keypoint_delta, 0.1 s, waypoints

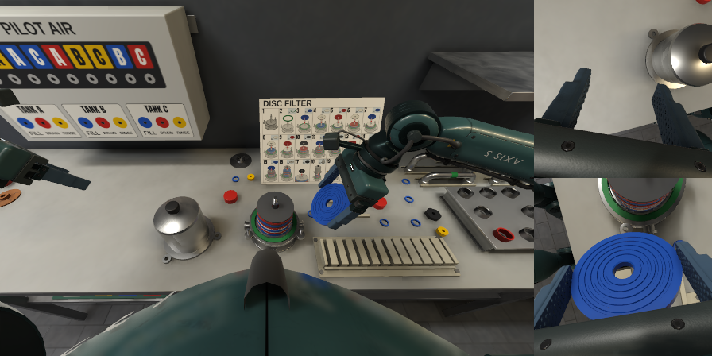R 138 354 258, -36 93 0, 0 0 100, 97. L -398 288 270, 18 91 38, 91 0 -42, 61. Base. Head 0 47. Camera 559, 0 73 68, 100 0 0

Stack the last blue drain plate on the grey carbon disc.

R491526523426455512427453493 L500500500500501500500501501 B500500500 E497496
